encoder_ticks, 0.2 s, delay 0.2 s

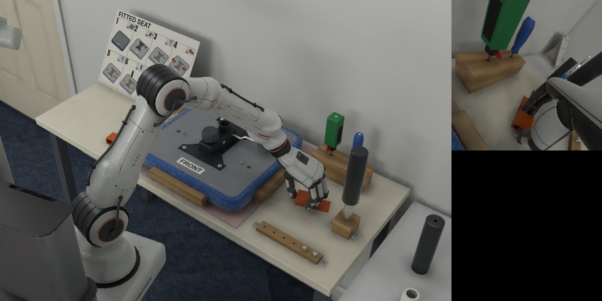R joints 29 30 104 -67 44 88, 562 -393 24, 0 -1 -100, 8 -100 1, 34, tips 22 36 176, 30 90 178, 6 92 178, -18 88 173, -39 90 155. Torso joints 420. Base. Camera -748 -687 1298, 71 30 -64, 40 -92 0
2377,2386,3228,1281,2545,3052,34,22,36,176,30,90,178,6,92,178,-18,88,173,-39,90,155,420,0,0,2048

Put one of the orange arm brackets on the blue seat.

2378,2380,3227,1287,2549,3042,12,25,74,165,29,69,171,6,81,174,-18,84,173,-39,87,155,420,0,0,2048
